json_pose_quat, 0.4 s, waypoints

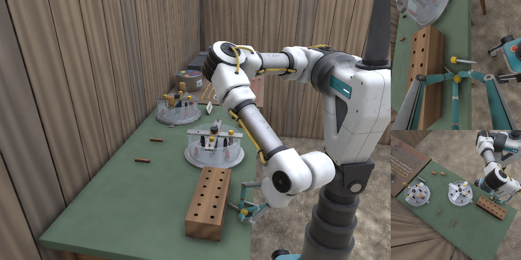R 337 82 15, 40 -45 -80, -53 60 -60, 14, tips 0 -11 199, 13 5 199, -13 6 199. Base. Camera 489 738 625, -2 -89 -45, -100 3 -2
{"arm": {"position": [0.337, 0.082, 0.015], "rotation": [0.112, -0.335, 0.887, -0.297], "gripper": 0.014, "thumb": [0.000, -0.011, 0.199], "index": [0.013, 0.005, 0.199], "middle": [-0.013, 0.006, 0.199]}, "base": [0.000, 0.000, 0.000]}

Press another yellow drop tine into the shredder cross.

{"arm": {"position": [0.342, 0.067, 0.140], "rotation": [0.106, -0.335, 0.896, -0.272], "gripper": 0.000, "thumb": [0.000, -0.010, 0.198], "index": [0.005, 0.004, 0.197], "middle": [-0.006, 0.004, 0.197]}}
